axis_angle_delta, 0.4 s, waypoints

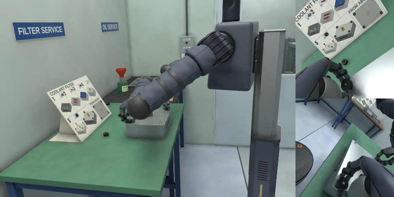R 406 -115 941, 0 0 -100, -24 97 0, 22, tips 15 27 124, 24 65 125, 6 65 125, -10 40 63, -21 39 57. L 511 130 942, 0 0 -100, -97 -23 0, 22, tips 15 -28 124, 24 -65 125, 6 -65 125, -10 -40 63, -21 -39 57. Base. Camera -134 1120 1396, 45 -84 -28, -89 -46 -6

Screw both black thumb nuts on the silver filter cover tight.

right position: 0.0 0.0 -0.1; rotation: -0.01 0.00 -1.00 35.0; gripper: 0.7; thumb: 0.4 2.1 -0.7; index: -0.2 -1.1 -0.3; middle: 0.0 -1.0 -0.4; ring: 0.0 0.0 -0.5; little: 0.0 0.1 -0.4
left position: 0.1 0.0 0.0; rotation: -0.01 -0.01 -1.00 34.7; gripper: 0.7; thumb: 0.2 -2.5 -0.9; index: -0.1 1.0 -0.4; middle: 0.0 1.2 -0.5; ring: 0.0 0.0 -0.5; little: 0.1 -0.1 -0.3
base: 0.0 0.0 0.0
